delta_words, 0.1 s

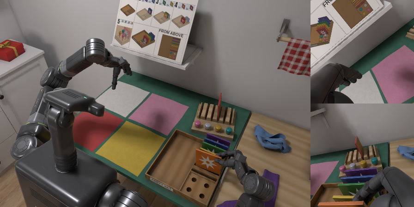R 230 818 572, -66 58 47, 59 2 81, 2, tips 15 36 124, 24 53 126, 7 54 125, -10 43 56, -22 42 51. L -167 643 875, 0 100 0, -51 0 -86, 96, tips 15 12 123, 21 -106 124, 4 -106 125, -13 -107 122, -28 -104 102. Base. Camera 956, -2 67 74, 100 3 0

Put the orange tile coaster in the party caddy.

R left 2 down 3 away 1 tipleft 1 close 2t503515495i498491497m499494497r500500500l500500500 L right 0 B500500500
